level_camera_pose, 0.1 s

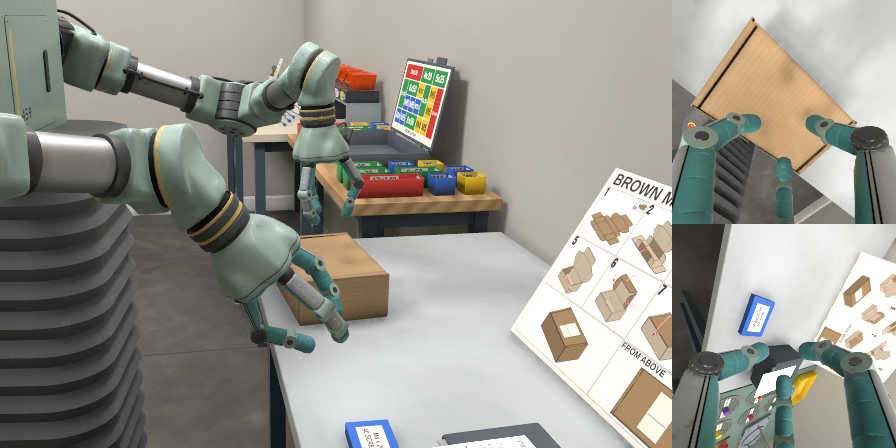R -6 317 666, 64 75 17, 76 -65 2, 37, tips 0 -26 146, 23 13 146, -23 13 146. L -11 321 1137, 10 99 0, 99 -10 -3, 54, tips 0 34 147, 31 -18 146, -31 -18 147. Base. Camera 478, 1 29 96, 100 -2 0
R498579417564575517576435502037t500500500i500500500m500500500 L497580534510599500599490497054t500500500i500500500m500500500 B500500500

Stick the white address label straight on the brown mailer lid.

R507581401569569523569428508037t500501500m499500500 L497580534510599500599490497034t500491500i491505500m510505500
